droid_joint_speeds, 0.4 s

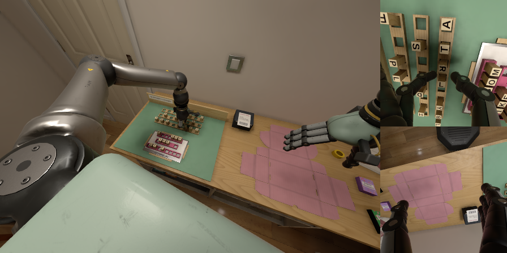R joints 144 41 -124 123 -73 35 75, 437 -213 375, 0 0 -100, 0 100 0, 126, tips 0 -75 145, 23 74 147, 0 74 147, -23 74 147. L joints 89 49 -109 95 -67 -6 144, 547 305 82, 8 1 -100, -99 -15 -8, 24, tips 0 22 145, 23 -103 129, 0 -20 147, -23 -98 133. Torso joints 793. Base. Head 28 53. Camera 122 35 711, 53 28 -80, 47 -88 0

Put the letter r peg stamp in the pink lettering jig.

[0.00, 0.00, 0.00, 0.00, 0.00, 0.00, 0.00, 0.00, 0.000, 0.000, 0.000, 0.000, 0.000, 0.000, 0.000, 0.000, 0.000, 0.000, 0.000, 0.000, -0.06, -0.05, 0.00, -0.09, 0.05, -0.01, -0.04, 0.81, 0.000, 0.000, 0.000, 0.000, 0.000, 0.000, 0.000, 0.000, 0.000, 0.000, -0.003, -0.001, 0.000, 0.000, 0.000, 0.000, 0.00, 0.00]
